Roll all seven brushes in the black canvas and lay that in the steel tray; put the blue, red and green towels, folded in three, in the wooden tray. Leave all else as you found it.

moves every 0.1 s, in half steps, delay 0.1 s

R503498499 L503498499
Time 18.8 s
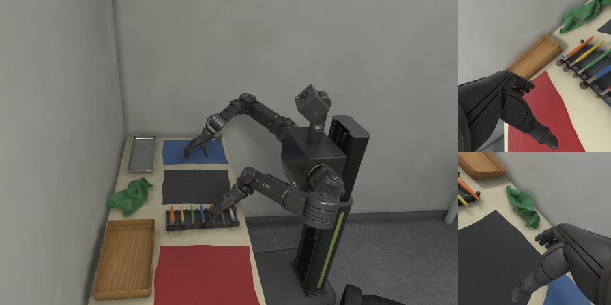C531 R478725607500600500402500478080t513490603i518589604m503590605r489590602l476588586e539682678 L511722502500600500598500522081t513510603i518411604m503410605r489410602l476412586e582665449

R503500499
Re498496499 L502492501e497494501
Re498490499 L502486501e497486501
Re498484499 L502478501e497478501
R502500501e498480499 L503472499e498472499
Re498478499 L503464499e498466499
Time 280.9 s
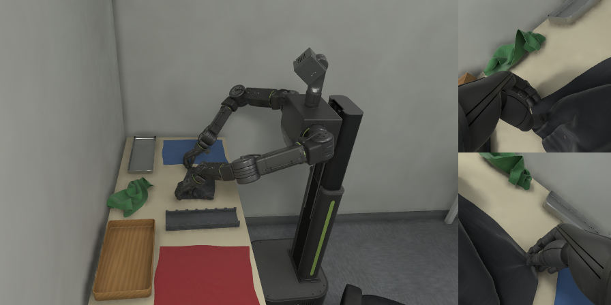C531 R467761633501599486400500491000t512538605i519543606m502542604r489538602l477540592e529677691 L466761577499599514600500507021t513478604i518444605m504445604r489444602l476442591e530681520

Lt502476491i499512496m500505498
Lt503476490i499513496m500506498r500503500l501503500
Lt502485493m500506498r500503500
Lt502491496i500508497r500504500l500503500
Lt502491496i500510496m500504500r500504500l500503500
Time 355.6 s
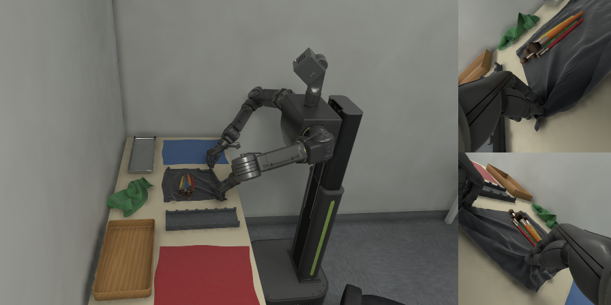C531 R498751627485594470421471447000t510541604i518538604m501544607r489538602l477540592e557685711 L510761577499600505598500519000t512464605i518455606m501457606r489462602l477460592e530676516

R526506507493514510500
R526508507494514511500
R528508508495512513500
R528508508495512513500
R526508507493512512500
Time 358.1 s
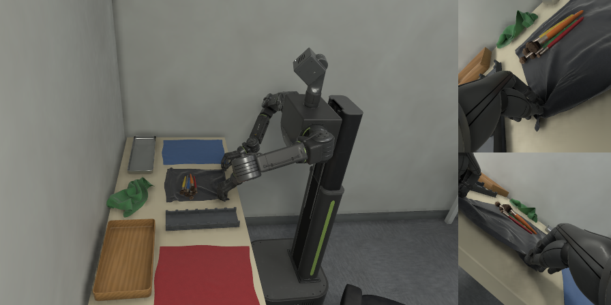C531 R515759634463588470415455474000t511541604i518538604m501544607r489538602l477540592e577693713 L513761578501600505598498519000t512464605i518455606m501457606r489462602l477460592e530676516

R512500504503502490500 L516504499500500496500
R512500504502502492500 L516504499
R510500503504502493500 L514504498502500496500
L512504499
hold
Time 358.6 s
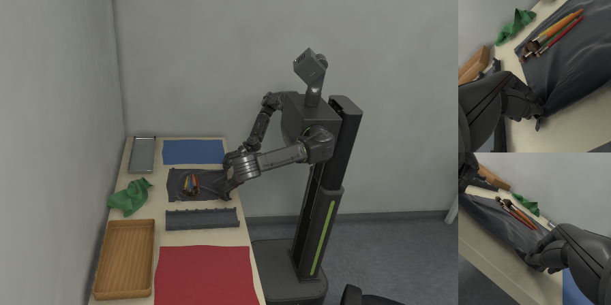C531 R517759635468591473411461474000t511541604i518538604m501544607r489538602l477540592e577691713 L516761578503600506598496519000t512464605i518455606m501457606r489462602l477460592e530676516

hold
hold
L508504497t505469484
Rt504517491i499493496m502494495r499506501l499504500 L513506500t503480491i498511495m502504497r499493501l498494501
Rt503495499i500508501m501506498r499512501l498514501 L518506500t501504499i499493500m501489500r498483501l497483502
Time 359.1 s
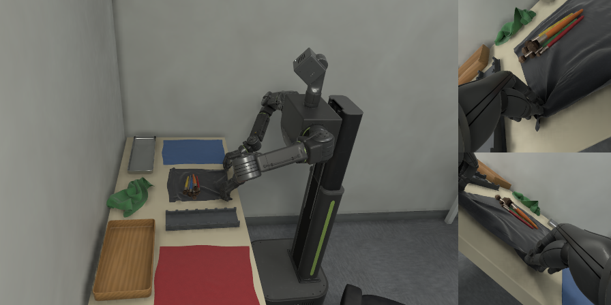C531 R518759635469591474411462474000t511541604i518538604m501544607r489538602l477540592e576691713 L517761578503600506598495519000t512464605i518455606m501457606r489462602l477460592e530676516

Rt502480501i500520502m501511498r500519500l499520500 L520506501t501521500i499483500m500480500r499474501l500477500
Rt501474502i498517502m501514499r500513500l501517500 L519506499t501525499i500481498m501483499r500480499l501481499
Rt501476501i499514500m502513499r501509499l502508499 L519506499i500481498m502481499r502489499l502490499
R503496499t500491500i499506500m501506500r501505500l501504499 L514506498t500509499i500484498m502485499r502496499l502493499
R504490502t500499500 L512504499t500502500i500489499m502488500l501496499
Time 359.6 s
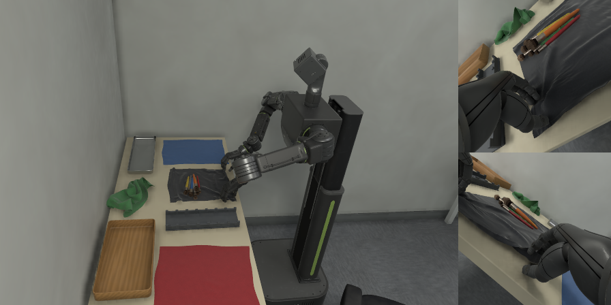C531 R518759635469591474411462474024t513520605i519556606m503558605r489556602l477560592e576691713 L520761578503600507598495519034t513485604i518438605m503439604r489436603l476436593e530678516

R504482505499500497500i499502500r500502500 Lm501492501
R504478505500500496500 L505502498i500498500r500499500
R504482502 Lt500492500i500503501m499498502r500501500l500501500
Lt501483497i500510501m499503501
Lt502475494i500515500m499506501
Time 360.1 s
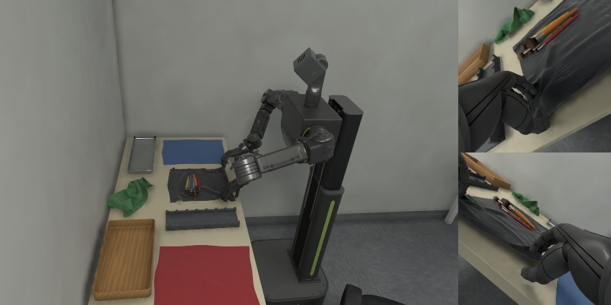C531 R518756636471592474410464474028t513519605i518560605m503560605r489560602l477562592e576688715 L521761579503600506598496519044t513486604i518428604m505430603r490434602l477432592e530678516

Lt502478493i500515499m499507500r500502500l500502500
Lt500492498i500508499m500506500r500504500l500504500
Lt499504502i500502500m500503501r500506500l500506500
R500486500501500498500 L504490497t498509504i500498501r500505500l500505500
R495472502502500496500 L500476496t499508504r500504500l500504500e496476495
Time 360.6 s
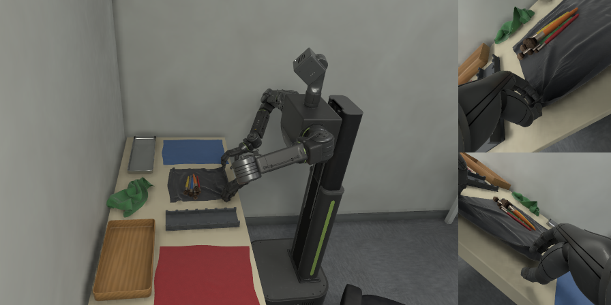C531 R518756636471592474410464474028t513519605i517560605m503560605r489560602l477562592e576687715 L521762578503600506598496519010t514464600i518444604m504438603r490439602l477437592e530678516

R480458503504500493500 L493460492t499506502
R462454503503500490500 L483452489500502500500i500499500r500502500l500502500e494448490
R436462501503502490500 L469460486501502503500t500513502i500496501m500499501r500495500l500495500e496448486
R412476495503506490500 L456476481t500515502i500493501m500496501r500491500l500491500e499458484
R394488492502508492500 L446488478502502505500t500512501e504474480
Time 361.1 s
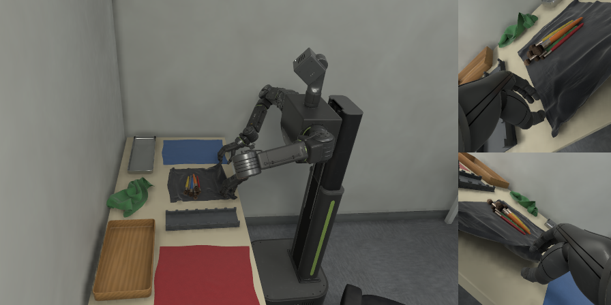C531 R512748637476594476408470474028t513519605i517560605m503560605r489560602l477562592e572682716 L519754577503600507598496518023t513475604i518440605m504438605r490442602l477440592e530670514

R386494490502508492500 L444492477502502505500e506482480
R387496488502506492500 L444492477502504505500e507484479
R387494488502506492500 L444494477502502505500e506484480
R386494490501508494500 L444494477503502508500
R387496491501508494500 L443492479503502508500
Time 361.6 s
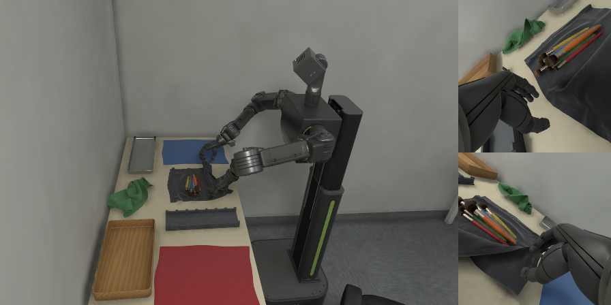C531 R487747635482596478405477478028t513519605i517560605m503560605r489560602l477562592e560691709 L506752572500600508599498517039t513486605i518435606m504434605r490434602l477432592e531666510

R387496491502508492500e426518448 L443492479
R387496491502508492500e421512443 L443494479502502505500e507502483
R390494490502508492500 L446494478502502505500
R398496492503506495500 L452494479502502505500
R418496493502506496500 L461494484502502505500e509512482
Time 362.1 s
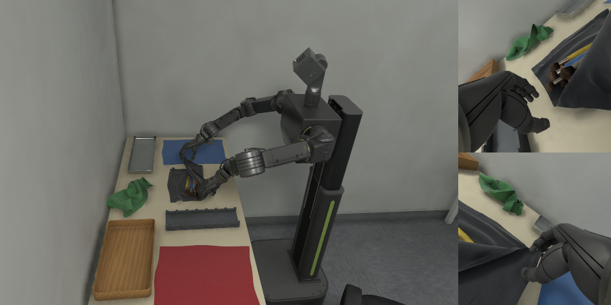C531 R462746633487597480403483483028t513519605i517560605m503560605r489560602l477562592e544695697 L493751568496600509599503515039t513487605i518435606m504434605r490434602l477432592e532665507

R441498496502504496500 L473496488502502505500e509516482
R467500498 L484498492e507518490
Le504508493
hold
hold
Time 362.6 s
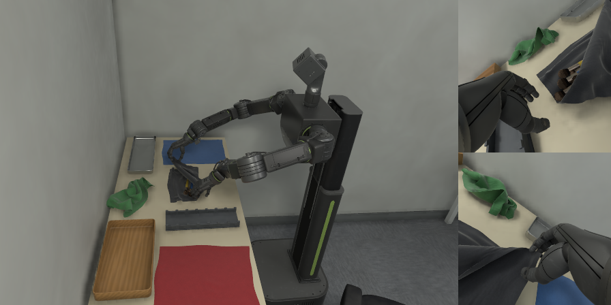C531 R449746632489598481402487485028t513519605i517560605m503560605r489560602l477562592e536695689 L486750566493599510599505514039t513487605i518435606m504434605r490434602l477432592e534667504

hold
R503498499
hold
Rt500505500i500495500m500495500r500496500l500495500 L504498505t500494500i500506500m500505500r500505500l500504500
Rr500495500 L510494516498498499500
Rt500505500i500495500m500495500r500495500l500495500 L517490536499496497500t500498500i500502500m500502500r500505500l500505500
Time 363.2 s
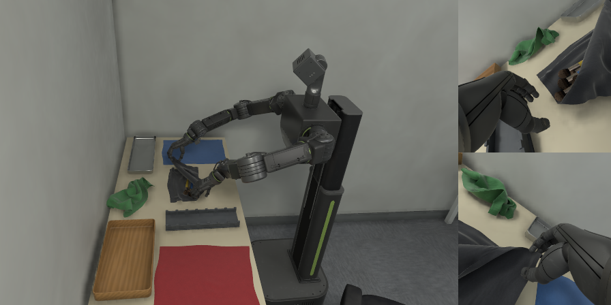C531 R449746632489598481402486486026t513520605i517559605m503559605r489559602l477561592e536696690 L486750566493599510599505514037t513485605i518436606m504435605r490435602l476433592e534667504

Rt500504500i500495500m500495500r500495500l500495500 L527486560498494495500t500493499i500504499m500502500
Rt500504500i500495500m500495500r500495500l500495500 L534484577498494495500t500499500i500501500
Rt500504500i500495500m500495500r500495500l500495500 L538482588497492494500e473504578
Rt500505500i500494500m500494500r500495500l500495500 L532488594497492494500i500499500e473502585
Rt499505500i500494500m500494500r500495500l500495500 L517500597497490494500
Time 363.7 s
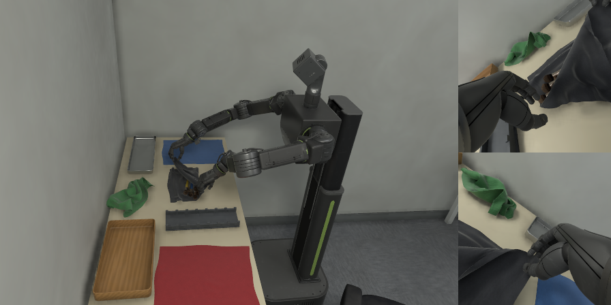C531 R449746632489598481402486486011t513527605i517550605m503551606r489551602l477553592e536696689 L492748579496600508598502518027t513480605i518441606m504440605r490440602l476438592e529668514

Rt499505500i500494500m500494500r500495500l500495500 L499514597497490496500
Rt500505500i500494500m500494500r500495500l500495500 L487522595498490499500
Rt500505500i500494499m500494500r500495500l500495500 L480528585500492500500e501550589
Rt500506500i500494498m500494499r500495500l500495500 L484534561500494500500e509560564
Rt500507500r500495500l500495500 L488540536499496502500e516566538
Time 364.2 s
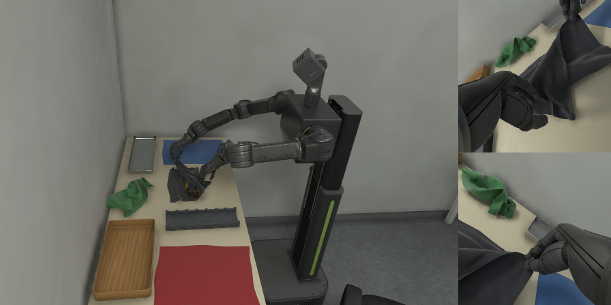C531 R449746632489598481402486486000t512533605i518542605m503542606r489543602l476545592e536696689 L491751600499600506597499526028t513481605i518440605m504440605r490440602l476438592e526674535

Rt501509498i500497499 L493542514e518564518
Rt502519493i498490496m501493497 L494542503e519558508
Rt503531486i497484492m501490494 L494538499e517548502
Rt504534482i498481490m502489493 L496530498e513538505
hold
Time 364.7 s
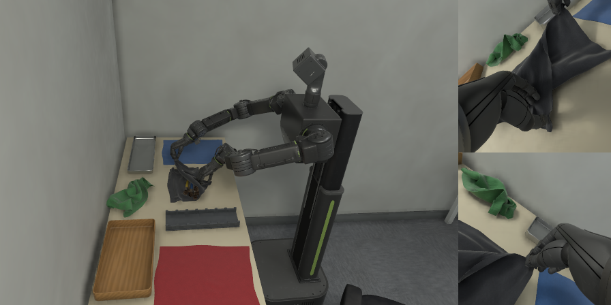C531 R449746632489598481402486486000t513536606i517541605m504541607r489538602l476540592e536695689 L489760605499600505596500527028t513481605i518440605m504440605r490440602l476438592e530687541

Rt503533483m499488493
hold
Rt505529484
Rm501487493 L502506496
Lm499499501
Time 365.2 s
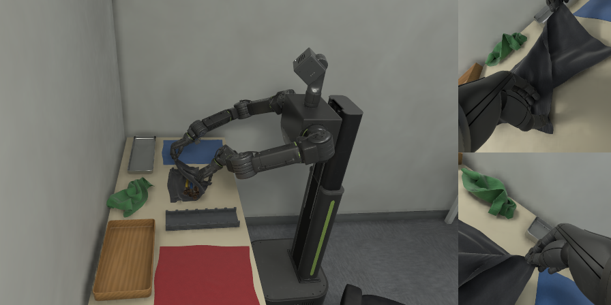C531 R449746632489598481402486486000t512541604i518542605m504544608r489538602l477540592e536696689 L489761605498600505596501527027t513481605i518440605m504441605r490440602l476438592e530690541

hold
Ri497482491
Rt505525486
hold
Lt500501499
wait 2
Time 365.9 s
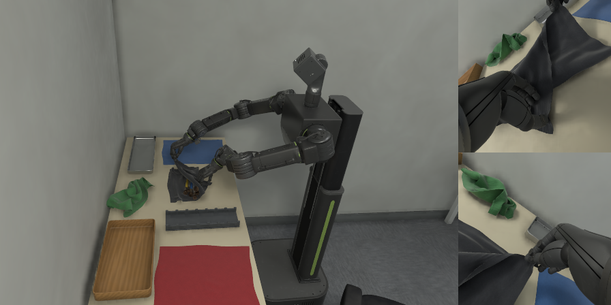C531 R449746632489598481402486486000t511544603i518540605m502544608r489538602l477540592e536696689 L489761605497600505596501527028t513481604i518440605m503441605r490440602l476438592e530690541

Lm500498501
Lt500500501
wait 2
Lt500499500
Lt500494500i500505500m500504500r500506500l500505500
hold
Lt500494500i500505500m500505500r500506500l501505500
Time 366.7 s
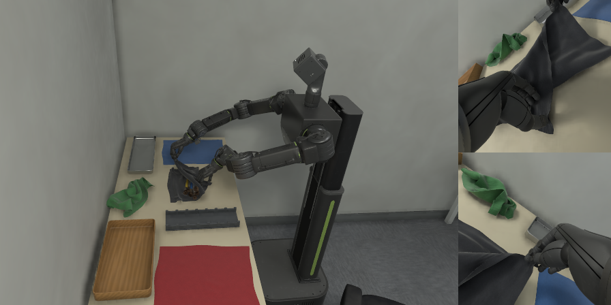C531 R449746632489598481402486486000t511544603i518540605m502544608r489538602l477540592e536696689 L489761605497600505596501527026t513480605i518441605m503442605r490441603l476439592e530690541

Lt500495500i500505500m500504500r500506500l501506500
Lt500494500i500505500m500505500r500506500
Lt500494500i500505500m500505500r500506500l500505500
Lt500494500i500505500m500505500r500506500l500505500
Lt500494499i500505500m500505500r500506500l500505500
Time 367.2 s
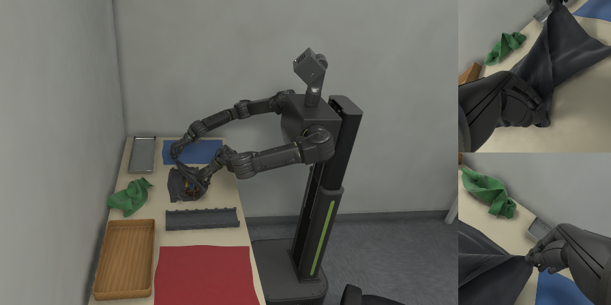C531 R449746632489598481402486486000t511544603i518540605m502544608r489538602l477540592e536696689 L489761605499600505596500527011t513473605i518450605m503450605r490451603l477448592e530690540

Lt500493499i500506500m500505500r500506499l500506500
Li500506500m500505500r500506499l500506500
Lt500495500i500506499m500504500r500505500l500506500
Lt500496500i500506498m500504500l500505500
Lt500495500m500504500
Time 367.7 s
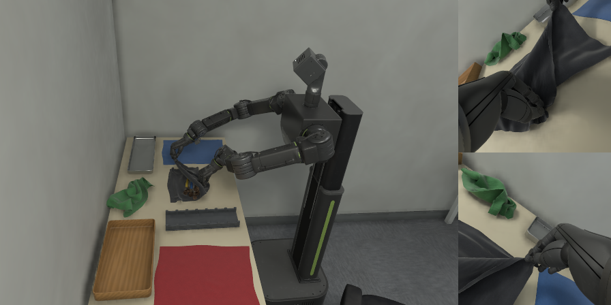C531 R449746632489598481402486486000t511544603i518540605m502544608r489538602l477540592e536696689 L489761605498600505596500527000t513467605i518456606m503457605r490460602l477457592e530690540

Lt500495499m500501500
Lt501483493i499508497m500504498
Lt503473486i498515493m501507496
Lt504470483i497517491m501508495
Li497518491m501507496
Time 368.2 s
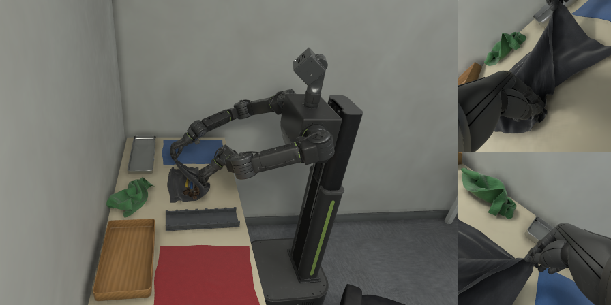C531 R449746632489598481402486486000t511544603i518540605m502544608r489538602l477540592e536696689 L489761605498600505596500527000t511462604i518459605m503460604r490462603l477460592e530690540

Lt505473485
hold
hold
L503504499
hold
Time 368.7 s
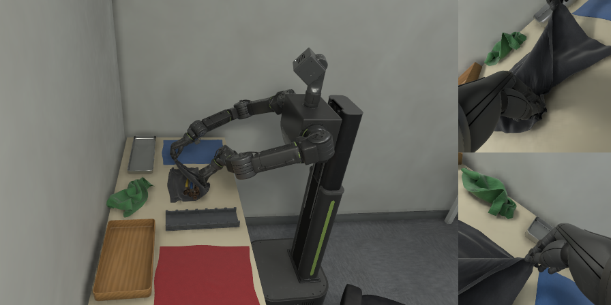C531 R449746632489598481402486486000t511544603i518539605m502544608r489538602l477540592e536696689 L489762605498600505596500527000t513462604i518458605m506460604r490462602l477460592e530690540

hold
R514490498 L506498497501504498500
R528482499501500503500 L511492492503506499500
R539474498500498504500 L515486490502510501500
R546470499 L516480486502512501500
R548468498499496502500 L516478486502514501500
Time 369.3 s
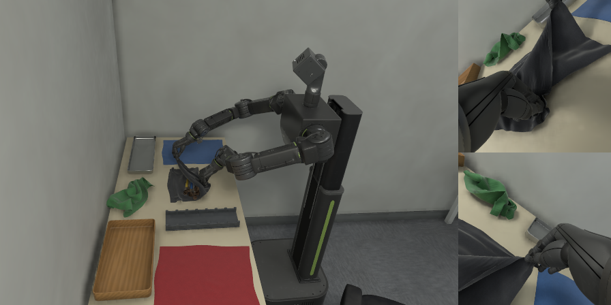C531 R452744632488597481402485485000t511544603i518539605m502544608r489538602l477540592e538695692 L490761604499600506597500524000t513462604i518458605m506460604r490462603l477460592e530689538

R547468500499496502500 L517480484502514501500
R548472498498496504500 L517482484502514501500
R550476499500496504500 L517484484501516498500
R552482500 L518486482501516498500
R552490500500498504500 L521490482501518498500
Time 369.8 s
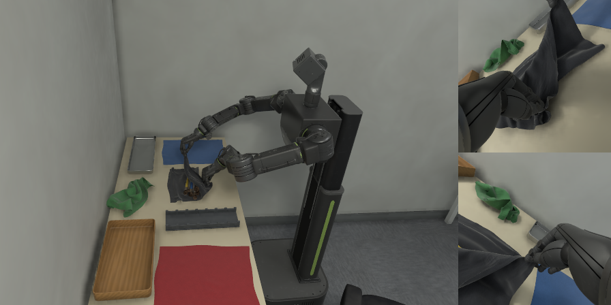C531 R463738632486597480403482483000t511544603i518539605m502544608r489538602l477540592e544692699 L493757601499600507599500513000t513462604i518458605m506460604r490462603l477460592e530686531

R550494499498498504500 L522492480501518498500
R550496499498496504500 L522494480499520497500e500482470
R549496501 L522494480499518497500
R549496501500498504500 L522494480499518497500
R549498501500498504500 L522494480501518498500
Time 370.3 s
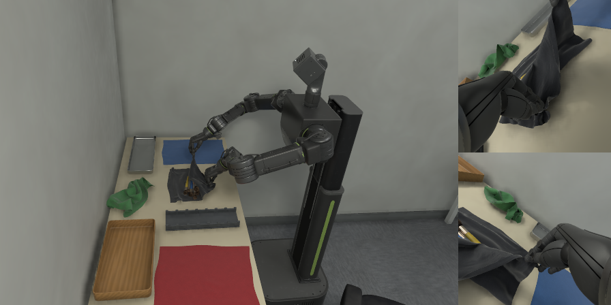C531 R474736633483596479404479481000t511544603i518539605m502544608r489538602l477540592e551690705 L498755597502600507600499499000t513462604i518458605m506460604r490462603l477460592e530683524

R549498501500498504500 L522494480501520498500
R552500500 L522494480501520498500
R552504500498498504500 L522496480499520497500
R552512500 L522498480499518497500
R552518500499498502500 L524502481499516497500
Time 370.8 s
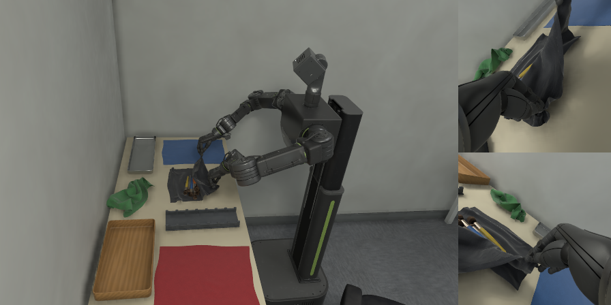C531 R484736633480596479405476480000t511544603i518539605m502544608r489538602l477540592e557688709 L502754593504600507599497484000t513462604i518458605m506460604r490462603l477460592e531680516

R551524502499498502500 L523504483501516498500
R549528501499498502500e519492510 L523504483501516498500
R549528501501498503500 L523504483500516500500
R547528500 L524504481498516499500e505490482
R549528501499498502500 L524504483498516499500e504490484
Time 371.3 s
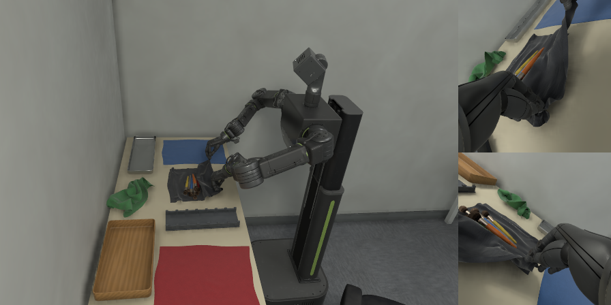C531 R495741634479595478406474479000t511544603i518539604m502544608r489538602l477540592e563686712 L507755589506600506596496472000t513462604i518458605m506460604r490462603l477460592e533679511

R547528500 L523504483501514498500e506490480
R546528502 L522506484501514498500
R545528501 L521508482500514500500
R540528501501500498500 L522510484498514499500
R536528501 L519510485498514499500
